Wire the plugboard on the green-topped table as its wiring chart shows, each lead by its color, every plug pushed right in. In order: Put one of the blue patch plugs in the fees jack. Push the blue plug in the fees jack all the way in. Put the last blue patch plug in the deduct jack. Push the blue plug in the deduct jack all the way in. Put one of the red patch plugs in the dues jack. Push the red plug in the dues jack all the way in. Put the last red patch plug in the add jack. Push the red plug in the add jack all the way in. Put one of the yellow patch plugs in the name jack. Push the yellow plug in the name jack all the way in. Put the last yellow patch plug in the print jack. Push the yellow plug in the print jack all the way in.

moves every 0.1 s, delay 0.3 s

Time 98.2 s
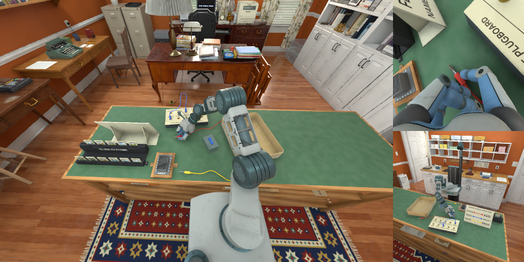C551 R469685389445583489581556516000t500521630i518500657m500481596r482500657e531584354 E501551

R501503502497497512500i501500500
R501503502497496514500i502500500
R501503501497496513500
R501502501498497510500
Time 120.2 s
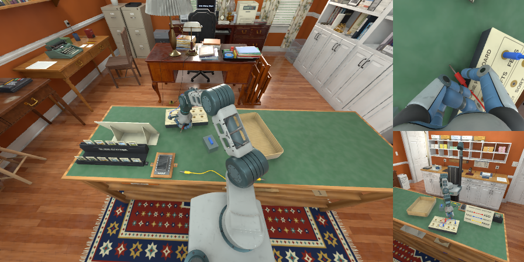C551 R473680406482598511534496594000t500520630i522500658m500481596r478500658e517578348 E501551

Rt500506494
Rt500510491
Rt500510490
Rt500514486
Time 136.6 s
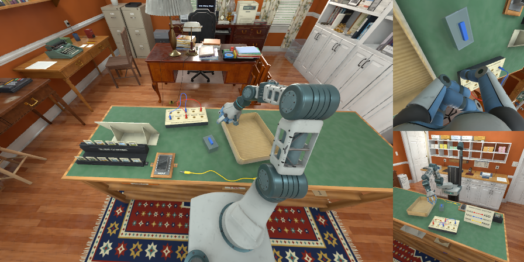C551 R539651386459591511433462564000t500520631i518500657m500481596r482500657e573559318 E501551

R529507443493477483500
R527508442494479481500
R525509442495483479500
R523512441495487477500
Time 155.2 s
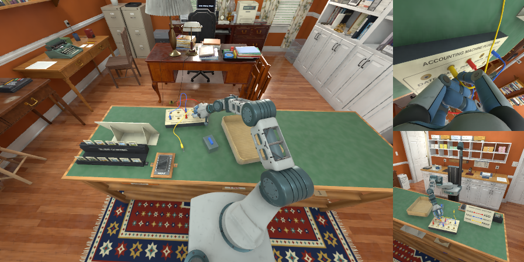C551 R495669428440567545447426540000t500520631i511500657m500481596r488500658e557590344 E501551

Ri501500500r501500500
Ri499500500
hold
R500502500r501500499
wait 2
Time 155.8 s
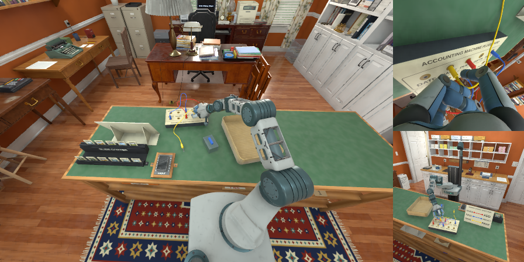C551 R495669428440567545447426540000t500520631i518500658m500481596r482500658e557590344 E501551

hold
R507497495
R514492489
R520481486
R519471486e516479479
R515458489e514475478
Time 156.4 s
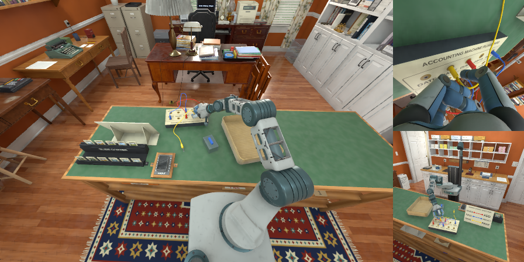C551 R496669427440567545447426540000t500520631i518500658m500481596r482500657e558590343 E501551

R508453490498499498500e508474480
R497468487491499492500
R487491483483499485500
R480510480478499481500
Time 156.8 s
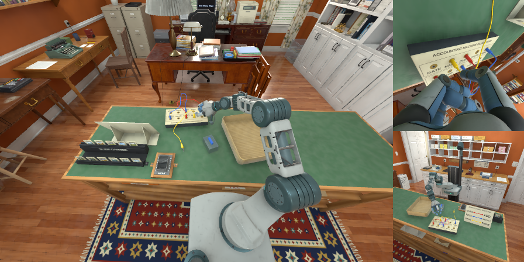C551 R503657422441567545447425540000t500520631i518500658m500481596r482500657e564581335 E501551

R478519478477500479500
R478523477477502478500
R477524476477503478500
R476524474478505477500
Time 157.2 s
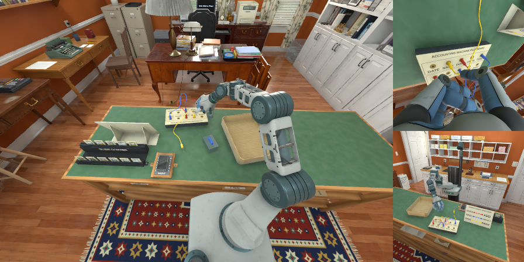C551 R500650415453583529435445552000t500520631i518500658m500481596r482500657e558575335 E501551

R476523474479506477500
R477521473479507477500
R478519473480508476500
R478517474481509476500
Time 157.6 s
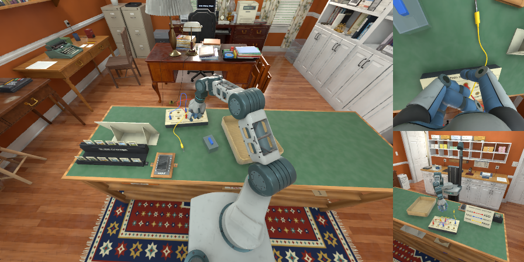C551 R492660404481598501427485566000t500520631i518500658m500481596r482500657e539579344 E501551

R478515474482510477500
R478514475485512481500
R477512476487513484500
R478512476489515488500
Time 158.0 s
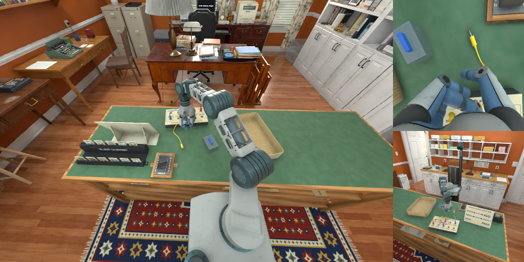C551 R483667392514594470439532572000t500520631i518500658m500481596r482500657e509590354 E501551

R476514476492517492500
R478516480495516496500
R486518487497510498500
R494518495
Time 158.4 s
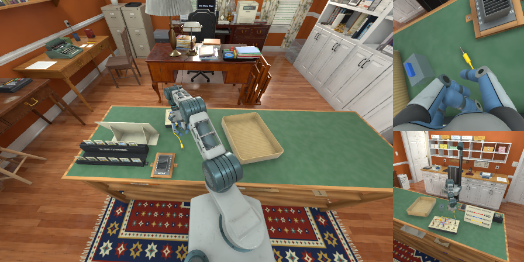C551 R475672381524583450462555574000t500520631i518500658m500481596r482500657e488600350 E501551

R499511499
hold
hold
R502504495497500499500
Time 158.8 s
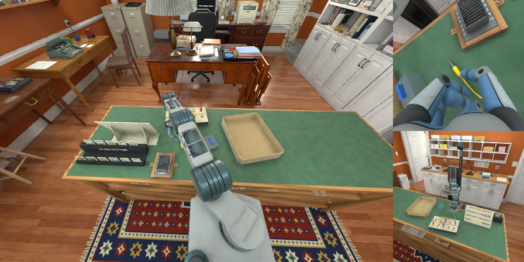C551 R470678377519581444473559576000t500520631i518500658m500481596r482500657e483608349 E501551

R505506490493500497500
R507508488491500496500
R508509488490500497500
R507511488491500498500
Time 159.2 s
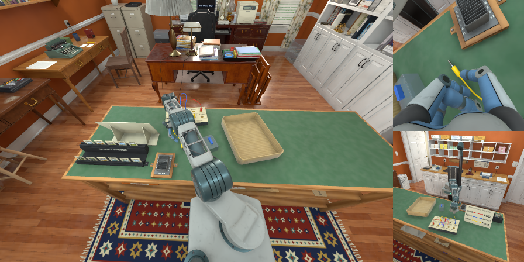C551 R470678376520580443473560575000t500520631i518500658m500481596r482500657e483609349 E501551

R505513491493500498500
R502513495
R501513499
hold
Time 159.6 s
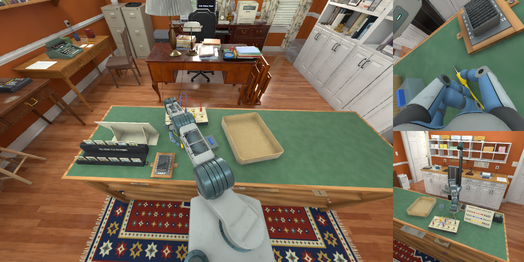C551 R473681371523571433476571567000t500520631i518500658m500481596r482500657e484615351 E501551

hold
Rt500511488
R500502500t500510489
Rt500509491
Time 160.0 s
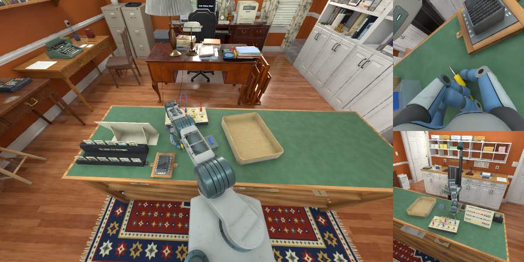C551 R474686369524568431477573564000t500520631i518500658m500481596r482500657e484620351 E501551

hold
Rt500511489i491500500r509500500
Rt500515484
Rt500515482m500495501r507500500
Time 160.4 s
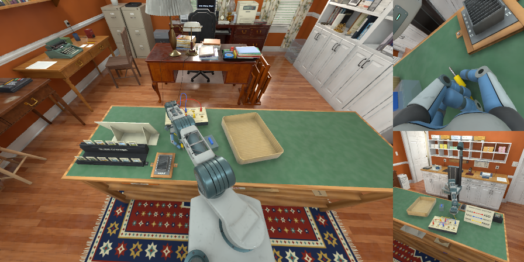C551 R474686369524568431477573564000t500521629i518500658m500481596r482500657e484620351 E501551

Rt500513484i490500498r509500498
Rt500505494i488500497m500494500r512500497
Rt500502498i487500496m500494500r513500496
Rt500501498i483500492m500494499r516500493
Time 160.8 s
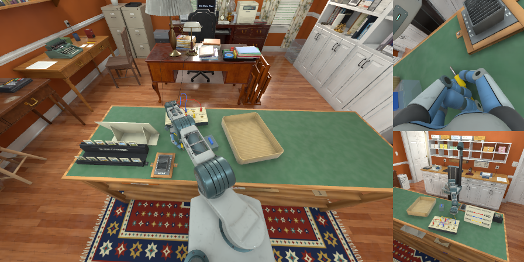C551 R474685370524568431477573565000t500525627i514500659m500484595r486500659e484620351 E501551

Ri482500491m500494500r518500491
Ri484500491r517500491
hold
hold
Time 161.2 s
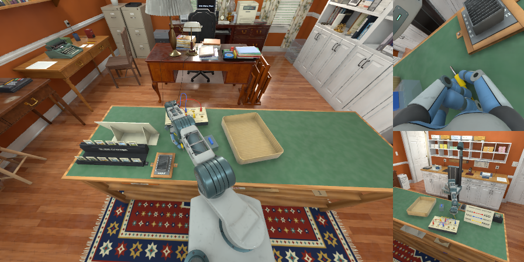C551 R474685370524568431477573564000t500522629i514500661m500483595r486500661e484620351 E501551

R500501500
R500499501
R500495501501500500500
R500490500503500501500
R499484499507500503500
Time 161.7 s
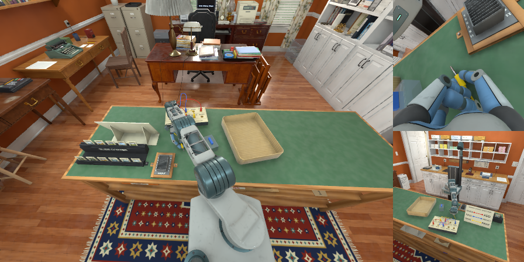C551 R474685369524568431477573564000t500522629i514500660m500482595r487500660e484620351 E501551

R499481499510500504500
R500480499511500503500
R501483499510500503500
R500490500
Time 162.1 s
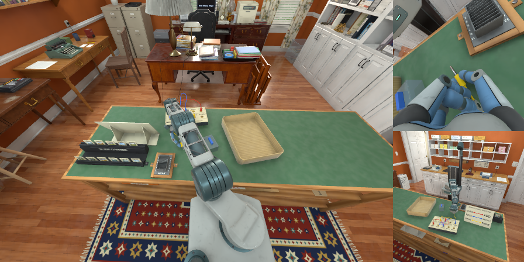C551 R474679370521575437475566571000t500522629i514500661m500482595r487500660e483606348 E501551

R500497500502499500500
R500501501
hold
hold
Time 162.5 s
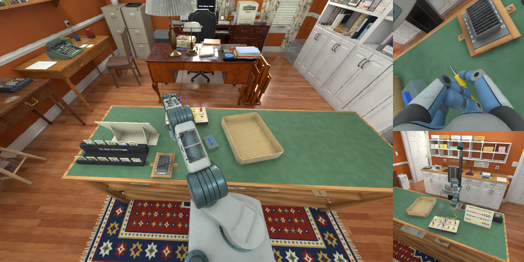C551 R474674370519581444473559576000t500522629i514500661m500482595r487500660e482597343 E501551

hold
hold
hold
hold
R498494505505499502500
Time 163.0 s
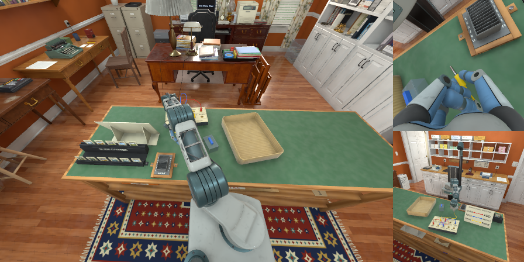C551 R474674370520581445473559576000t500522629i514500661m500482595r487500660e482596343 E501551

R496486511510498503500
R494477517516496505500e499470482
R492471523521494506500e498465475
R490464528525493507500
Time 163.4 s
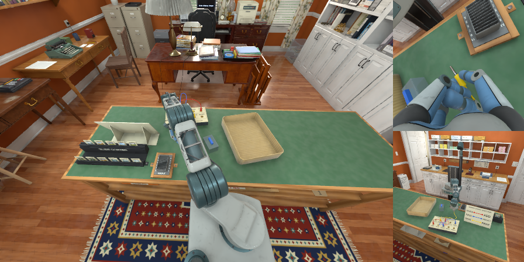C551 R473673371519583448471555578000t500522629i514500661m500482595r487500660e482595342 E501551

R489458531526493508500
R489456532525494508500
R488455532524495508500
R488456532523496509500
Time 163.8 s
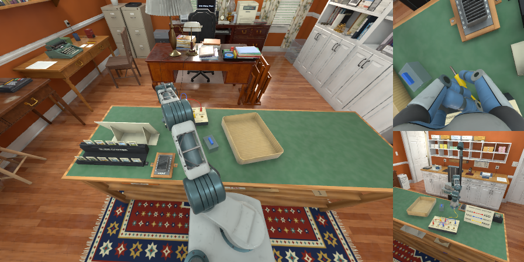C551 R470660382514596477461526588000t500522629i514500661m500482595r487500660e482582333 E501551

R488456532522497509500e507485481
R487458534521497510500e507491486
R485463537521497511500
R484475543522496512500
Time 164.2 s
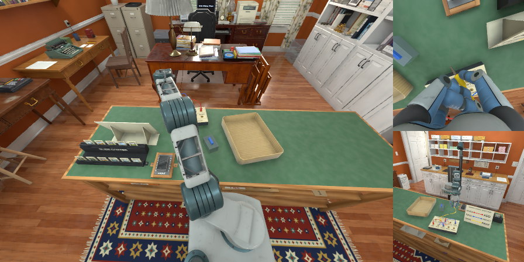C551 R464641397502599511454491588000t500522629i514500661m500482595r487500660e484572322 E501551

R483488548522496513500
R482506550520495515500
R484521550519495516500
R487533546518495516500
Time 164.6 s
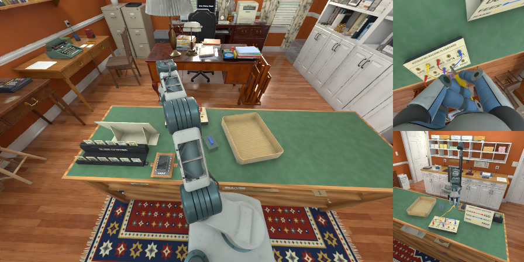C551 R457627414486591540453458578000t500522629i514500661m500482595r487500660e487569318 E501551

R489541539516495516500
R493549526511497512500e506530520
R499553515506498507500
R499552505
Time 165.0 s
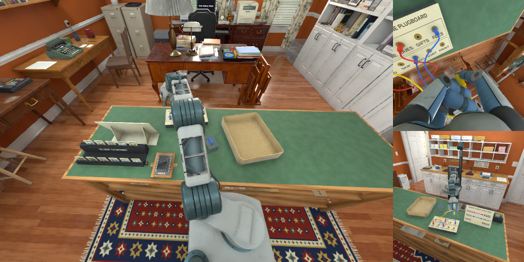C551 R450635434465572560460431561000t500522629i514500661m500482595r487500660e491575325 E501551

R500548501
R501539499
R501527499
R501514499
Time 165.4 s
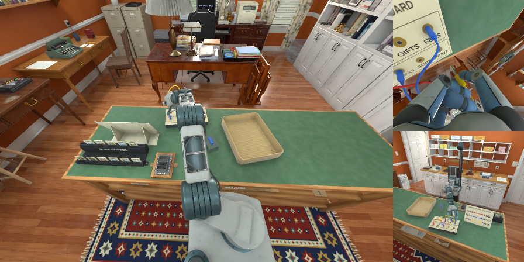C551 R448654440457564564465423554000t500522629i514500661m500482595r487500660e492586333 E501551

R500507500
hold
hold
hold
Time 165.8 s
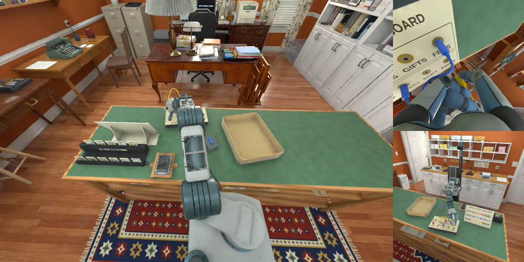C551 R449663439458564564465423554000t500522629i514500661m500482595r487500660e492591335 E501551

R500507500501501501500
R500513500502501502500
R500514500
R500511500
R501509500
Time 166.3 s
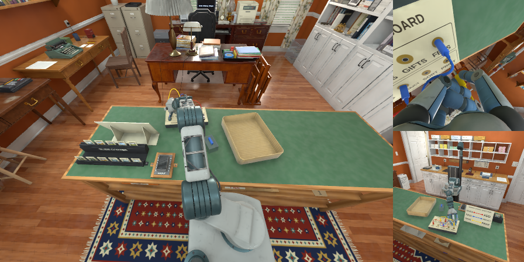C551 R449664440458564564466423554000t500522629i514500661m500482595r487500660e492592336 E501551

R501509500
R500509500
R500508500
R500505500
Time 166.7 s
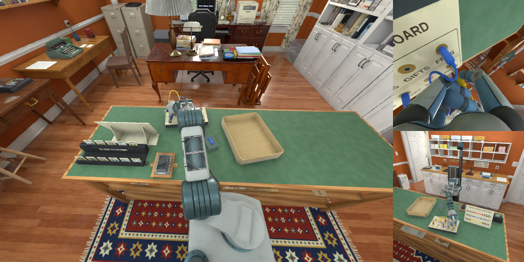C551 R449668440457562565467422553000t500522629i514500661m500482595r487500660e492594337 E501551

hold
hold
Rt500504496i508500500m500495501r491500500
Ri509500500
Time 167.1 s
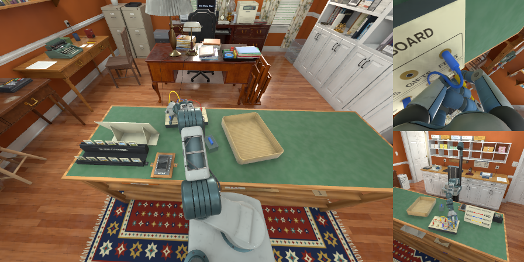C551 R449671440457562565467422553000t500522629i514500661m500482595r487500660e492595337 E501551

R500502500i509500500
Ri506500500m500495501r493500500
Ri501500499m500495502r498500499
Ri499500498r499500498
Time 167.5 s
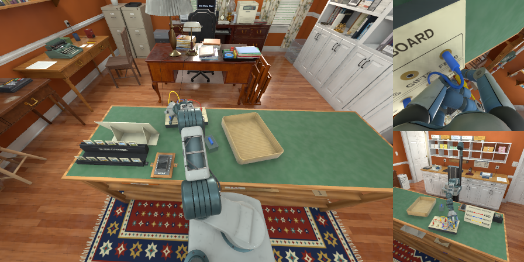C551 R449671439457563565467422553000t500521629i520500660m500482595r481500660e492595337 E501551

hold
Rt500505496
Ri500500499r500500499
hold
hold
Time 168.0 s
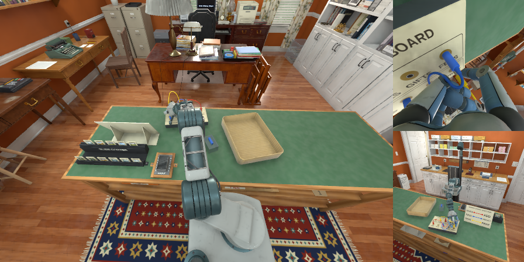C551 R449671439457563565467422553000t500521629i522500659m500481595r478500658e492595337 E501551

R501499498
R502497496499500499500
R501492497498500498500
R499488499498500498500
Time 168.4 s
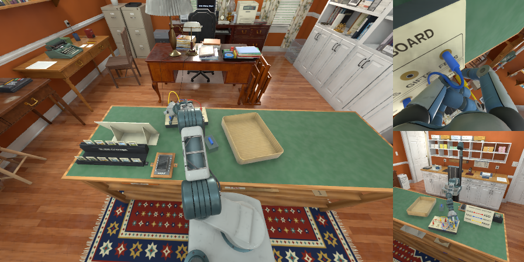C551 R449671439457563565467422553000t500521631i522500658m500481595r478500658e492595337 E501551

R496487502498500498500
R495488504498500498500
R496493505
R498497505
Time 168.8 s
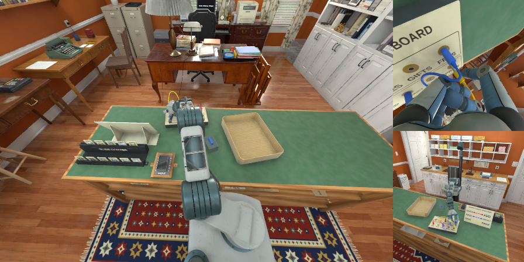C551 R449667438458565564465424555000t500521631i522500658m500481595r478500658e492593336 E501551

hold
R499501501
hold
hold
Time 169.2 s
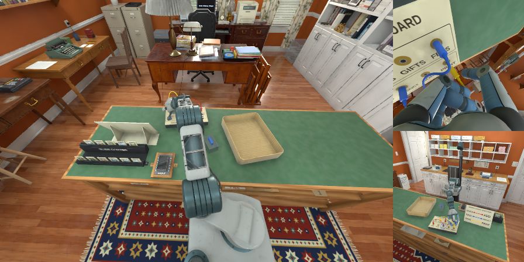C551 R447664440459567563464425556000t500521631i522500658m500481595r478500658e491592337 E501551

hold
Ri490500500r510500500
hold
Ri489500499r510500499
Ri489500497r511500497
Rr508500497
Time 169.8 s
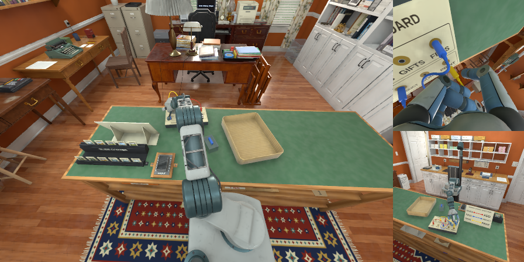C551 R447664440459567563464425556000t500521631i521500658m500481596r479500658e491592337 E501551

Ri491500496r510500496
Ri487500493r514500493
Ri484500490r517500490
Ri481500489r519500489
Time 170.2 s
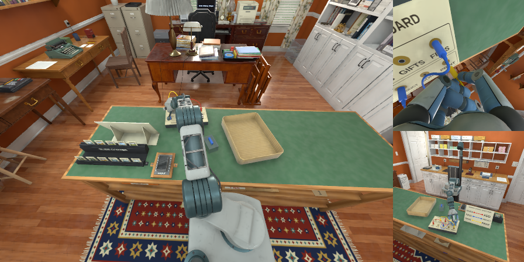C551 R447664440459567563464425556000t500521631i510500658m500481596r490500657e491592337 E501551

hold
Ri481500489r519500489
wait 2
R502502499
R503503499e501501498
R503505499e501502498
R502507499e501501500
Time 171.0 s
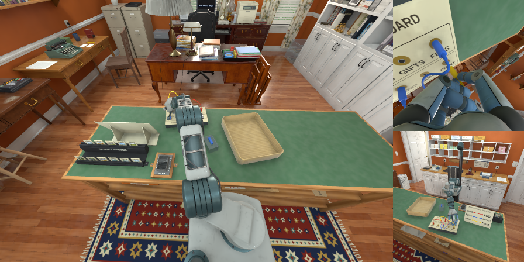C551 R447664440459567563464425556000t500521631i510500657m500481596r490500657e491592337 E501551

R501510499e500502501
R501512500
R500512500
R500512500499500499500
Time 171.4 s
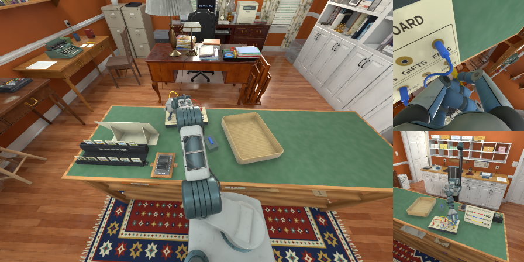C551 R448665440459566563464425556000t500521631i510500657m500481596r490500657e491592337 E501551

R500512499
hold
hold
hold
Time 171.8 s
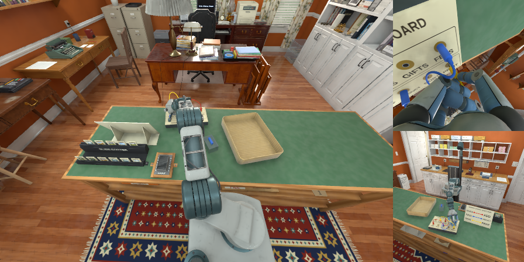C551 R448667441459566563464425555000t500521631i510500657m500481596r490500657e491594338 E501551

hold
R501515499
R501520499
R500522500i494500497r506500497
R500519500i490500494r509500494
R500519500i486500492r513500492
